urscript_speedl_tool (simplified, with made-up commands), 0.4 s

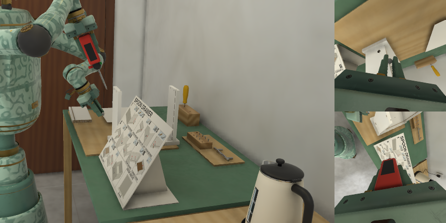R -265 197 1370, 39 92 9, 91 -39 16, 42. L -271 502 1623, 51 83 20, 21 -35 92, 13. Base. Camera 644, 2 28 96, 100 -7 0

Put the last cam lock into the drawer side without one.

right: speedl(in_tool([0.000, 0.000, 0.000, 0.00, 0.00, 0.00]), a=5)
right: rq_move(181)
left: speedl(in_tool([0.009, -0.069, 0.052, -0.06, -0.20, -0.70]), a=5)
left: rq_move(255)
set_base([0.000, 0.000, 0.000])
